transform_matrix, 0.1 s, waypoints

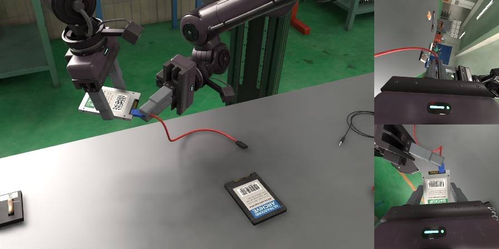R 548 -107 130, -18 13 -98, 96 25 -14, 69. L 537 -41 111, 97 -22 -9, 12 11 99, 5. Camera 1036 267 560, -70 -32 -64, -41 91 0
right matrix: -0.230 0.957 -0.178 0.548 0.959 0.254 0.126 -0.107 0.165 -0.142 -0.976 0.130; gripper: 0.069
left matrix: 0.206 0.120 0.971 0.537 0.969 0.113 -0.220 -0.041 -0.136 0.986 -0.093 0.111; gripper: 0.005

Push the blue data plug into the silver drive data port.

right matrix: -0.240 0.952 -0.189 0.545 0.953 0.268 0.138 -0.101 0.182 -0.147 -0.972 0.129; gripper: 0.060
left matrix: 0.227 0.110 0.968 0.533 0.964 0.113 -0.239 -0.035 -0.135 0.987 -0.081 0.111; gripper: 0.000
